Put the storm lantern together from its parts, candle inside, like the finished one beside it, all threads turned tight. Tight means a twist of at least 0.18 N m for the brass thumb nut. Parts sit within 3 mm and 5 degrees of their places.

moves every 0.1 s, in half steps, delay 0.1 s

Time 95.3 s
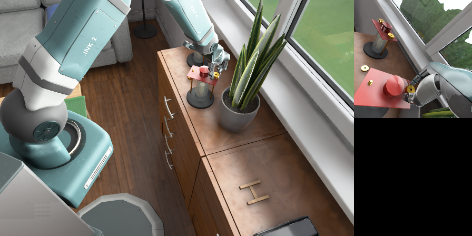C553 R547663421500600499574501567013t517526625i515566626m506544570e485542357

Rt485503500i513497500
Rt484507500i514493500
Rt490508500i509492500
Rt499509500i502492499
Rt506510499i496491498
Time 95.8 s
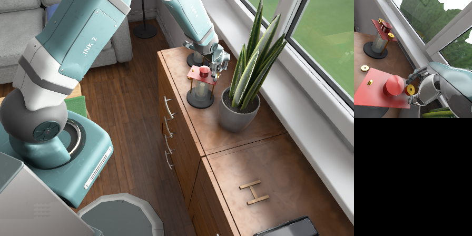C553 R547663421500600499574501567008t499529625i530562626m506544570e485542357

Rt508510499i494490497
Rt508505500i495494499
Ri495494498
Rt509505499i495495498
Rt510505498i494495497
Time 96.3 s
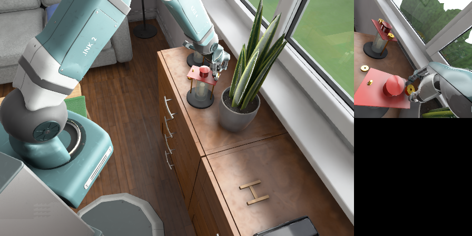C553 R547663421500600499574501567002t502534625i528558626m506544570e485542357

Rt511505498i493495497
Rt512506498i493494497
Rt511507498i494493498
Rt510509498i496492498
Rt508510498
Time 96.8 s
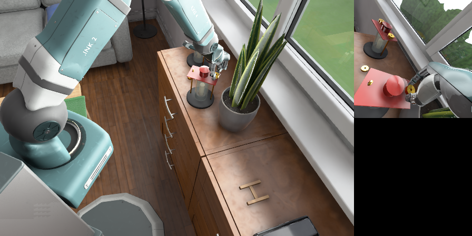C553 R547663421500600499574501567009t511529625i518563626m506544570e485542357

Rt504499500i498501500
Rt503495500i499504500
Rt500495499
Rt495497499i505502499
Rt487501500i511499500
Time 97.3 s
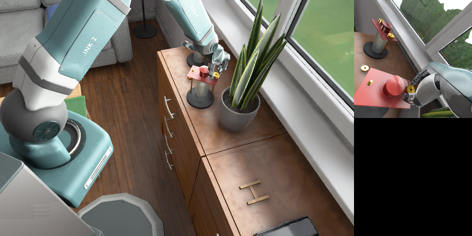C553 R547663421500600499574501567015t517525625i515567626m506544570e485542357

Rt484506500i515495500
Rt487509500i511493500
Rt495509500i504492499
Rt503510499i497491498
Rt508510499i495490497
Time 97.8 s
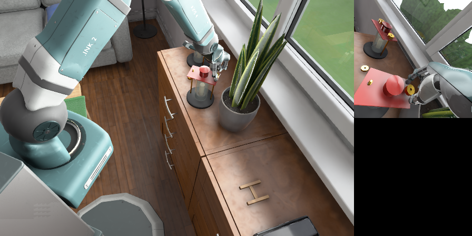C553 R547663421500600499574501567006t499532625i531561626m506544570e485542357

Rt509506500i496493498
Ri496494498
Rt509505499i495494498
Rt509505499i494495498
Rt511505498i494495497
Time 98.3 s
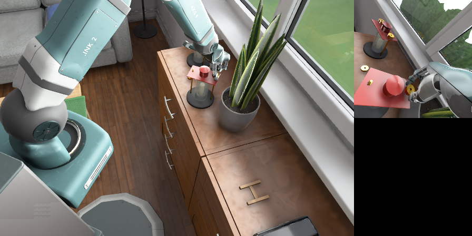C553 R547663421500600499574501567003t503533625i527559625m506544570e485542357

Rt512505498i493494497
Rt512507498i493493498
Rt511508498i494492498
Rt509509498
Rt505500500i498500500
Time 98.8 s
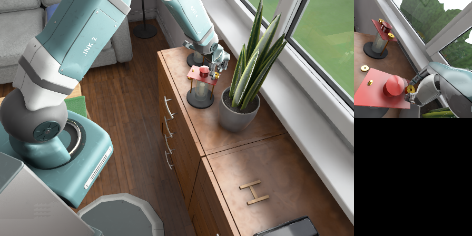C553 R547663421500600499574501567010t513529625i516564626m506544570e485542357

R509502488t503497500i499503500
Rt501495499i499504499
Rt497496499i502503499
Rt490499500i509501500
Rt485504500i514496500
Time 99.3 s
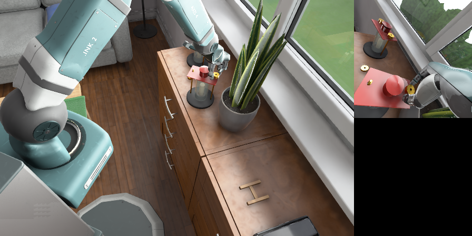C553 R548663421500600499574501567016t515524624i516567625m506544570e485542357

Rt485508500i514493500
Rt492509500i508492500
Rt500510500i500491499
Rt507510499i495490498
Rt508509499i494491497
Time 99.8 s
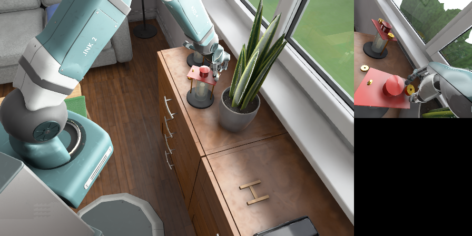C553 R548663421500600499574501567002t501534625i530558625m506544570e485542357

Rt508505499i495494498
Rt508505500i495494498
Rt509505499i494495498
Rt510505499i494495498
Rt512505498i494495497
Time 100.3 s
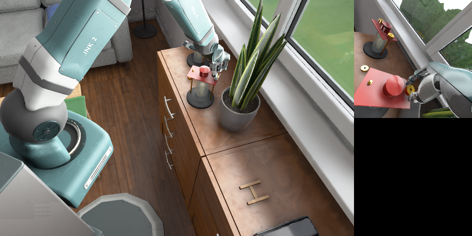C553 R548663421500600499574501567004t503532625i526559626m506544570e485542357

Rt512507498i494494497
Rt512508498i494493497
hold
Rt508510498
Rt504498499i498502500
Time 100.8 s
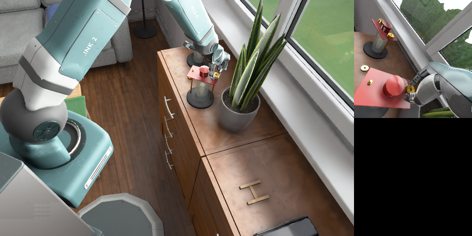C553 R548663421500600499574501567010t514528625i517563626m506544570e485542357

Rt502496499i498505500
Rt500496499i500504500
Rt493498500i506502500
Rt486502500i512498500
Rt484507500i515494500
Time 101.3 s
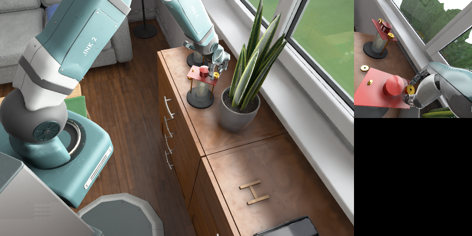C553 R548663421500600499574501567016t513524624i519567626m506544570e485542357

Rt489508500i511492500
Rt497509500i503492499
Rt505510500i496490498
Rt508510499i494490497
Rt508506500i495493499
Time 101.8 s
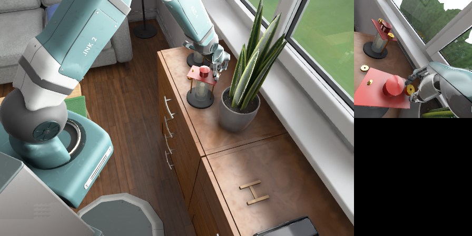C553 R548663421500600499574501567001t501534625i529557625m506544570e485542357

Rt508505499i495494498
Rt509505499i495495498
Rt510505499i494495497
Rt511505498i493495497
Rt512506498i493494497
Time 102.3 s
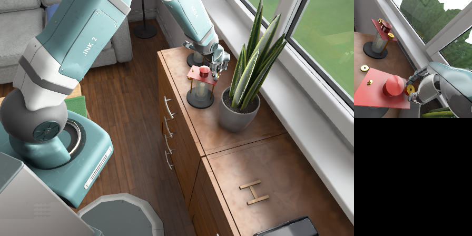C553 R548663421500600499574501567005t504532625i525560626m506544570e485542357

Rt512507498i494493498
Rt511509498i496492498
Ri497492498
Rt504499500i497501500
Rt502496499i498504499
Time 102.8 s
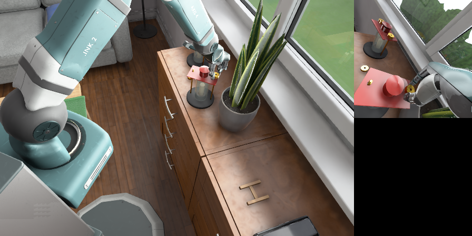C553 R548663421500600499574501567010t515528625i516563626m506544570e485542357

Rt501496499i499504499
Rt496497500i504503500
Rt489501500i510500500
Rt485505500i515495500
Rt486508500i513493500
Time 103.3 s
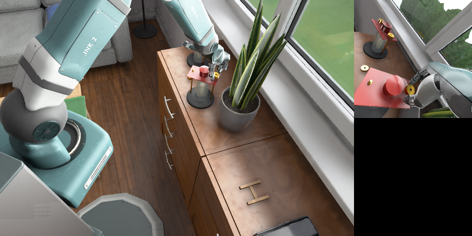C553 R548663421500600499574501567015t509525625i522567626m506544570e485542357

Rt493508500i506492500
Rt502510500i499491499
Rt507511499i494490498
Rt509507500
Ri495494498
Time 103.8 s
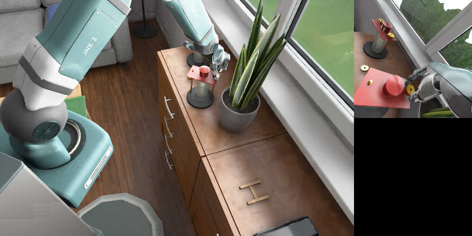C553 R548663421500600499574501567001t501535625i529558626m506544570e485542357

Rt508505499
Rt510504498i495495497
Rt511505498i494495497
Rt512505498i493495497
Rt512507498i493494497
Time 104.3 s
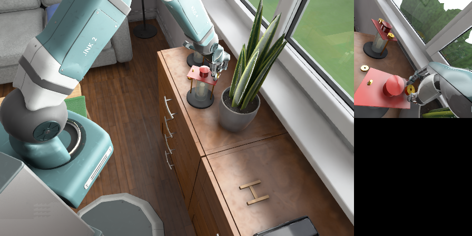C553 R548663421500600499574501567006t506531624i524561626m506544570e485542357

Rt511508498i494493498
Rt510509498i496492498
Rt505500500i497500500
Rt503498500i498503500
Rt502496500i499504500
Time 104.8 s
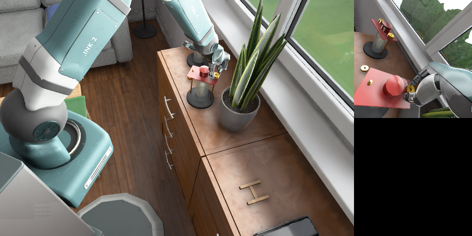C553 R548663421500600499574501567011t516528625i516564626m506544570e485542357

Rt498497500i501503500
Rt492499500i508501500
Rt485503500i513497500
Rt484507499i514493499
Rt490508499i509492499
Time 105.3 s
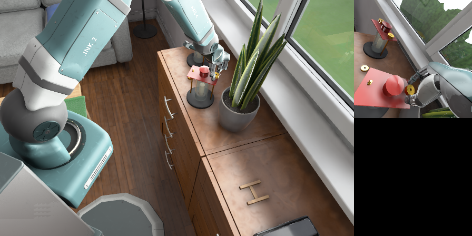C553 R548663421500600499574501567014t506526625i525566626m506544570e485542357

Rt499509500i502492499
Rt506510500i496491499
Rt508510499i494491498
Rt508506499i495494498
Rt508505499i495494498
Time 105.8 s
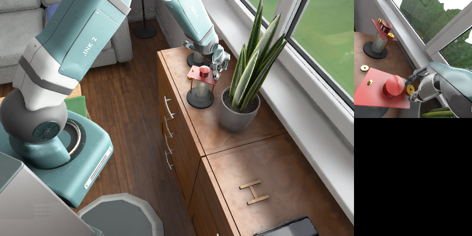C553 R548663421500600499574501567001t502535625i529557626m506544570e485542357

Rt509504499i495495497
Rt510505499i494495498
Rt511505498i493495497
Rt512506498i493494497
Rt512508498i494493497
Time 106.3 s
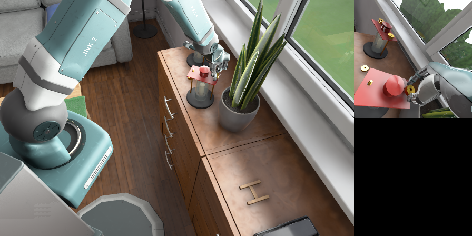C553 R548663421500600499574501567007t507530624i522561626m506544570e485542357

Rt511509498i496492498
hold
Rt504499500i498502500
Rt502496500i499504500
Rt500496500i499504500
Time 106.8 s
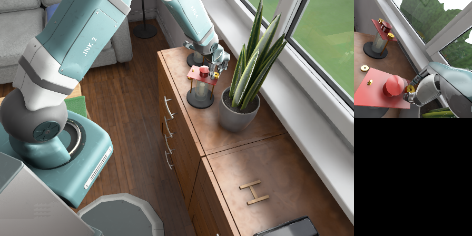C553 R548663421500600499574501567012t516528625i515564626m506544570e485542357

Rt494497500i505503500
Rt487501500i511499500
Rt484506500i515494500
Rt488508499i512492499
Rt496509499i505492499
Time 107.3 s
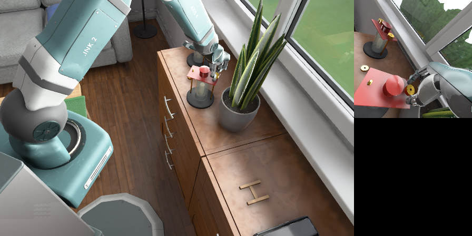C553 R548663421500600499574501567012t502527625i528564626m506544570e485542357

Rt503510499i497491498
Rt507510499i494490498
Rt508506500i495493498
Rt508505500
Rt509505500i495495498
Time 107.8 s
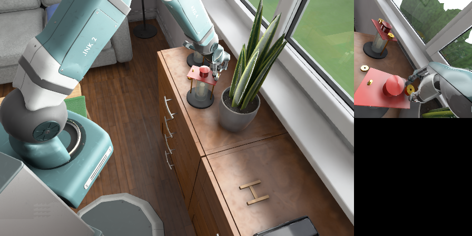C553 R548663421500600499574501567002t502534625i528558625m506544570e485542357

Rt509505499i494495498
Rt511505498i493495497
Rt512506498i493494497
R507502487t512507498i494493497
Rt511508498i495492498
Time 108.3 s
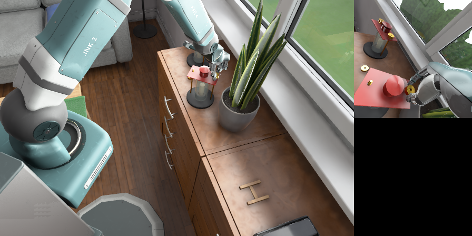C553 R548663421500600499574501567008t508529625i521562626m506544570e485542357

hold
Rt505500500i497501500
Rt503497500i498503500
Rt502495499i499504499
Rt497496499i502503499
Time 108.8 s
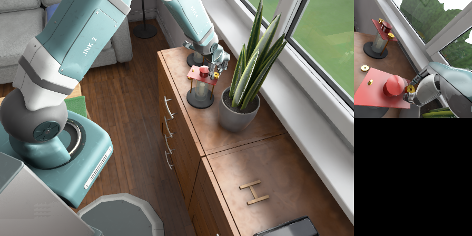C553 R547663421500600499574501567013t516527625i515566626m506544570e485542357

Rt490499500i509500500
Rt485504500i514496500
Rt485508500i514493500
Rt492509500i508492500
Rt500510500i500492499
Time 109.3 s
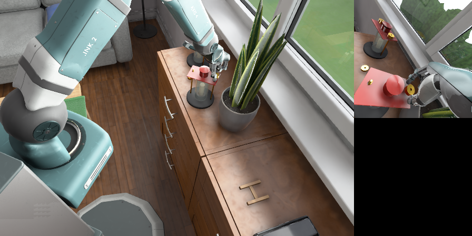C553 R547663421500600499574501567009t501529625i530563626m506544570e485542357

Rt507510499i495490498
Rt508509499i494491497
Rt508505499i495494498
Rt508505500i495494498
Rt509504499i494495498
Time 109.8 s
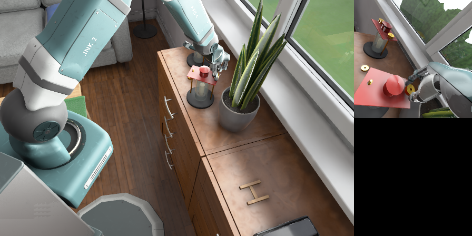C553 R547663421500600499574501567001t502534624i528558625m506544570e485542357

Rt510505499i494495498
Rt512505498i494495497
Rt512506498i494494497
Rt512508498i494493497
hold
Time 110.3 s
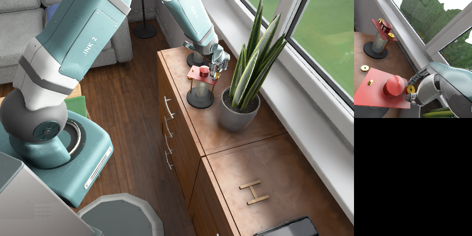C553 R547663421500600499574501567009t510529625i520563626m506544570e485542357

Rt508509498
Rt504498500i498502500
Rt502495499i498504500
Rt499495500i499504500
Rt493498500i506502500
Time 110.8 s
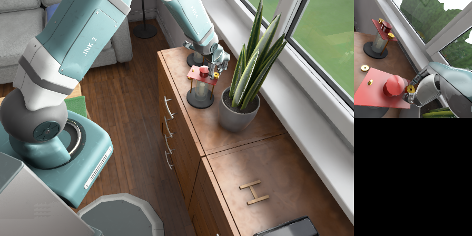C553 R547663421500600499574501567014t517526625i515566626m506544570e485542357

Rt486502500i512498500
Rt484507500i515494500
Rt489508500i511492500
Rt497509499i503492499
Rt504510499i496490498
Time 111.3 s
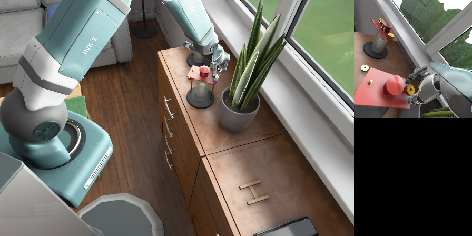C553 R547663421500600499574501567007t500530625i531561626m506544570e485542357

Rt508510499i494490498
Rt508506500i495493498
Rt508505500
Rt509505499i495494497
Rt510505498i494495497
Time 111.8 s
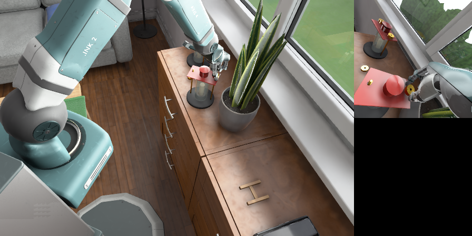C553 R547663421500600499574501567002t502534625i528558626m506544570e485542357

Rt511505498i493495497
Rt512506498i493494497
Rt512507498i494493497
Rt511508498i495492498
hold
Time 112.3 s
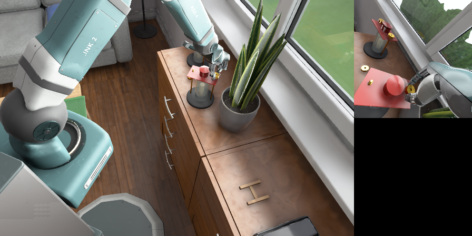C553 R547663421500600499574501567009t512529625i519563626m506544570e485542357

Rt504499500i497501500
Rt502496500i498503500
Rt501495500i499504500
Rt496497500i504503500
Rt489500500i510500500
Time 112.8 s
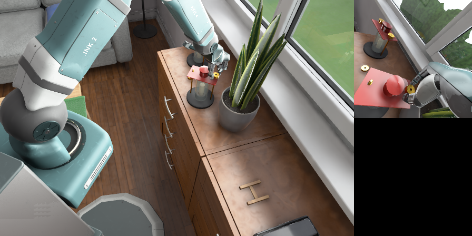C553 R547663421500600499574501567015t517525625i515567626m506544570e485542357

Rt484505500i515495500
Rt485508499i513493499
Rt493509499i506492499
Rt502510499i498491498
Rt508510500i495490498
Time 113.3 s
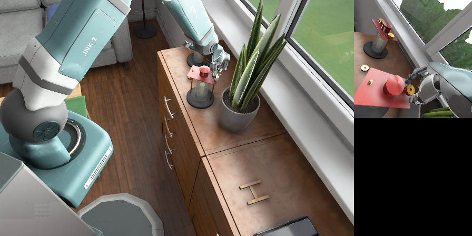C553 R547663421500600499574501567005t499532624i531560625m506544570e485542357

Rt509506500i495492498
Rt508505500i495494499
Rt508505499i495494498
Rt509505499i494494498
Rt511505498i494495497
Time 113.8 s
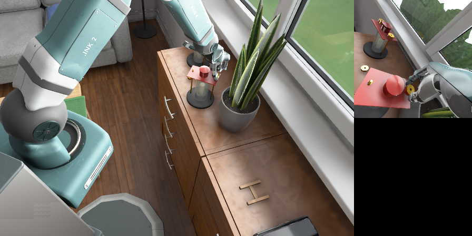C553 R547663421500600499574501567003t503533624i527559626m506544570e485542357

Rt512505498i494494497
Rt512507498i494494497
Rt511508498i494492497
hold
Rt505500500i496500500
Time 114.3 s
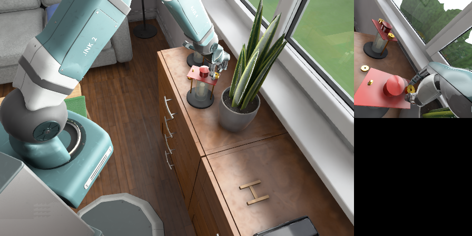C553 R547663421500600499574501567010t513529625i517563626m506544570e485542357

Rt503497500i498503500
Rt502495500i499504500
Rt499496500i502503500
Rt492499500i508501500
Rt486504500i513497500
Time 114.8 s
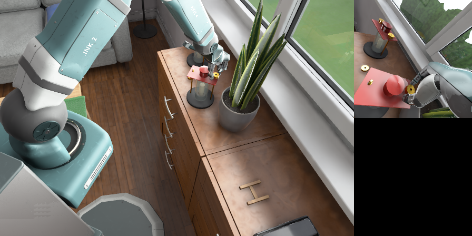C553 R547663421500600499574501567016t515524625i516567626m506544570e485542357

Rt484507500i514493500
Rt490508499i509492499
Rt499509499i502491499
Rt506510499i496490498
Rt508510499i494490498
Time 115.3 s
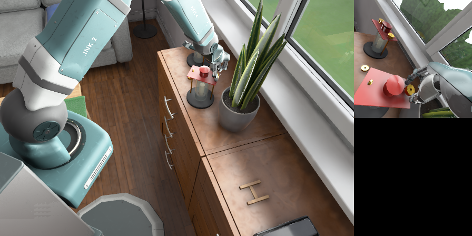C553 R547663421500600499574501567002t500533624i530558625m506544570e485542357

Rt508506500i495494498
Rt508505500i495494498
Rt509505499i495495497
Rt510505498i494495497
Rt511505498i493495497
Rt512506498i493494497
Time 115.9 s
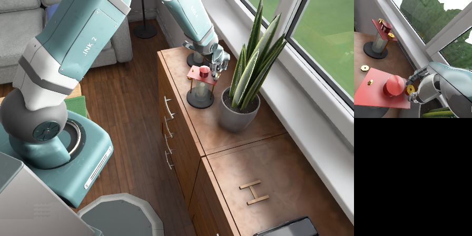C553 R547663421500600499574501567004t504532624i526560626m506544570e485542357

Rt512507498i494493497
Ri495492498
Rt508509498
Rt504499500i498501500
Rt502495500i499504500
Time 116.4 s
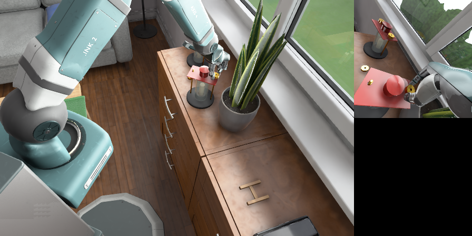C553 R547663421500600499574501567010t515529625i516564626m506544570e485542357

Rt500495500
Rt494497500i504502500
Rt488502500i511499500
R508502490t484506500i515494500
R509502488t488508500i512492500
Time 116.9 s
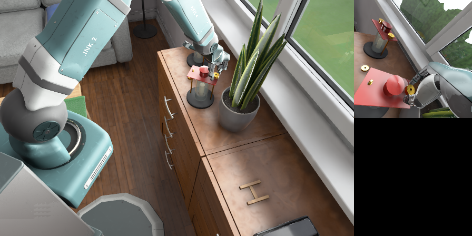C553 R547663421500600499574501567016t511525625i520567626m506544570e485542357

Rt495509499i505492499
Rt503510499i497491498
Rt507510499i494490497
Rt509506500i495493498
Rt508505500
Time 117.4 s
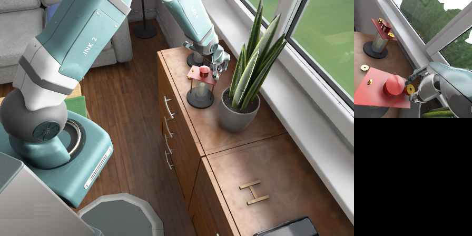C553 R548663421500600499574501567001t501535624i529558625m506544570e485542357

Rt508505499i495494498
Rt509504499i494494498
Rt511504498i493495497
Rt512506498i493494497
Rt512507498i494493497
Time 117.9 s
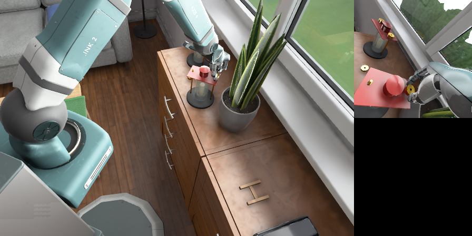C553 R548663421500600499574501567006t505531625i524560626m506544570e485542357

Rt511508498i495492498
hold
Rt505500500i497501500
Rt503497500i498503500
Rt502495499i499504499
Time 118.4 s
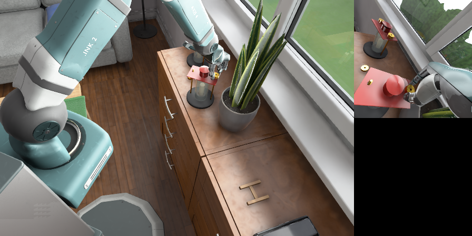C553 R548663421500600499574501567010t515528625i516564626m506544570e485542357

Rt497496499i502503499
Rt490499500i509501500
Rt485504500i514496500
Rt485508500i514493500
Rt491509500i507492499
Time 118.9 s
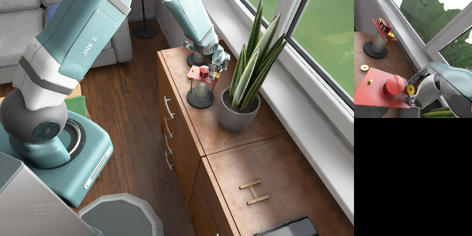C553 R548663421500600499574501567015t508525625i524567626m506544570e485542357

Rt500510500i500491499
Rt507510499i495490498
Rt508509499i494491498
Rt508505499i495494498
Rt508505500i495494498
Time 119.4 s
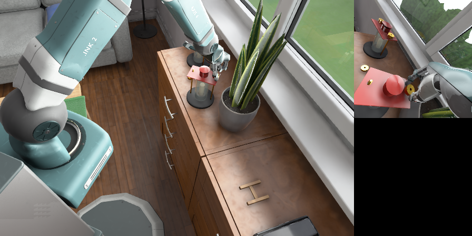C553 R548663421500600499574501567001t502535624i529558625m506544570e485542357

Rt509504499i495495497
Rt510505499i494495498
Rt512505498i494495497
Rt512506498i493494497
Rt512508498i494493498
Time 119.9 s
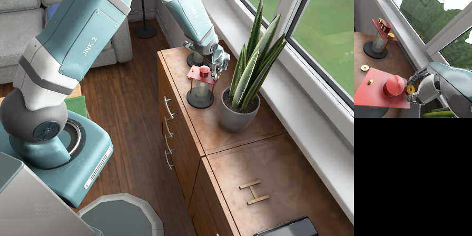C553 R547663421500600499574501567007t506531625i523561626m506544570e485542357

hold
Rt508510498i498491498
Rt503498500i498502500
Rt502495499i498504499
Rt499495499i500504499
